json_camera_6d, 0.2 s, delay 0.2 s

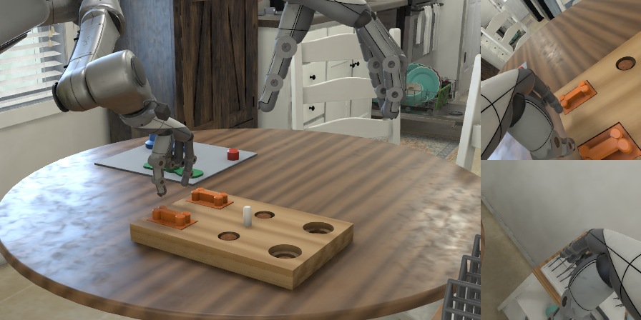R 88 -62 670, 0 95 30, 99 5 -14, 104, tips 9 -10 133, 25 112 135, 7 113 135, -11 113 131. L -119 42 1171, 0 96 30, -56 25 -79, 26, tips 14 -21 134, 16 -81 135, 7 -46 76, -11 -44 69. Base. Camera 470, -1 -95 -30
{"right": {"position": [0.088, -0.062, 0.670], "rotation": [0.152, -0.295, 0.943, 0.988, 0.045, -0.145], "gripper": 0.104, "thumb": [0.009, -0.010, 0.133], "index": [0.025, 0.112, 0.135], "middle": [0.007, 0.113, 0.135], "ring": [-0.011, 0.113, 0.131]}, "left": {"position": [-0.119, 0.042, 1.171], "rotation": [0.830, 0.164, -0.533, -0.558, 0.246, -0.793], "gripper": 0.026, "thumb": [0.014, -0.021, 0.134], "index": [0.016, -0.081, 0.135], "middle": [0.007, -0.046, 0.076], "ring": [-0.011, -0.044, 0.069]}, "base": [0.000, 0.000, 0.000]}

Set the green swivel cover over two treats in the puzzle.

{"right": {"position": [0.088, -0.062, 0.670], "rotation": [0.152, -0.293, 0.944, 0.988, 0.045, -0.145], "gripper": 0.104, "thumb": [0.009, -0.010, 0.133], "index": [0.025, 0.112, 0.135], "middle": [0.007, 0.113, 0.135], "ring": [-0.011, 0.113, 0.131]}, "left": {"position": [-0.125, 0.007, 1.267], "rotation": [0.832, 0.163, -0.530, -0.554, 0.249, -0.794], "gripper": 0.029, "thumb": [0.014, -0.020, 0.134], "index": [0.016, -0.082, 0.135], "middle": [0.006, -0.047, 0.080], "ring": [-0.011, -0.043, 0.072]}, "base": [0.000, 0.000, 0.000]}
